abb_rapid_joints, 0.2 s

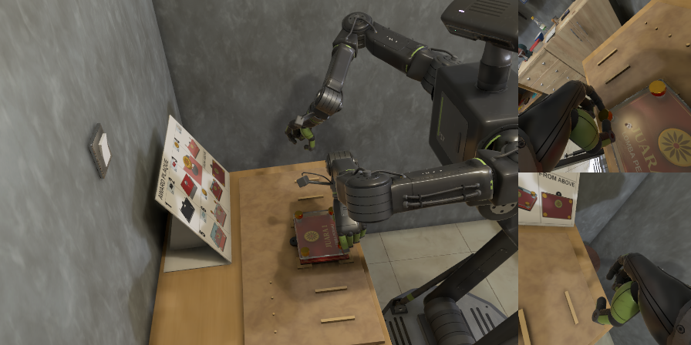R joints 113 55 -125 124 -121 88 -58, 442 -303 129, 1 0 -100, 64 -77 1, 21, tips 17 22 106, 17 72 108, 7 43 74, -10 41 65, -21 39 60. L joints 91 8 -112 100 -91 105 3, 382 75 53, 0 1 -100, 1 -100 -1, 9, tips 18 -31 106, 18 -63 108, 7 -45 63, -10 -43 56, -22 -42 51. Torso joints 420. Base. Camera 550 970 992, 2 -80 -59, -99 6 -11
T_ROB_R: MoveAbsJ [113.2,55.1,-124.9,124.1,-121.1,88.1,-58.5], vmax, fine, tool0;
T_ROB_R: g_MoveTo 20.7;
T_ROB_R: Set_thumb [17.0,22.2,106.3];
T_ROB_R: Set_index [16.5,72.4,107.9];
T_ROB_R: Set_middle [6.7,43.4,73.6];
T_ROB_R: Set_ring [-10.1,40.7,65.4];
T_ROB_R: Set_little [-21.5,39.1,59.5];
T_ROB_L: MoveAbsJ [91.4,7.5,-112.1,99.7,-90.7,105.4,2.8], vmax, fine, tool0;
T_ROB_L: g_MoveTo 8.6;
T_ROB_L: Set_thumb [18.0,-30.5,106.0];
T_ROB_L: Set_index [18.0,-63.1,107.9];
T_ROB_L: Set_middle [6.5,-45.1,62.9];
T_ROB_L: Set_ring [-10.0,-43.2,55.7];
T_ROB_L: Set_little [-22.0,-42.2,51.0];
Set_torso [419.7];
Set_base [0.0,0.0,0.0];

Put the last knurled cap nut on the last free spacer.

T_ROB_R: Set_index [16.4,72.4,107.9];
T_ROB_R: Set_middle [6.7,43.9,73.1];
T_ROB_R: Set_ring [-10.1,40.7,65.5];
T_ROB_R: Set_little [-21.2,39.1,59.5];
T_ROB_L: MoveAbsJ [91.2,7.5,-112.3,99.6,-91.0,105.2,2.7], vmax, fine, tool0;
T_ROB_L: g_MoveTo 0.0;
T_ROB_L: Set_thumb [18.4,-35.3,104.1];
T_ROB_L: Set_index [19.1,-57.0,105.4];
T_ROB_L: Set_middle [6.6,-44.3,63.6];
T_ROB_L: Set_ring [-10.3,-42.6,55.7];
T_ROB_L: Set_little [-21.6,-42.2,51.2];
Set_base [0.0,-0.2,0.0];
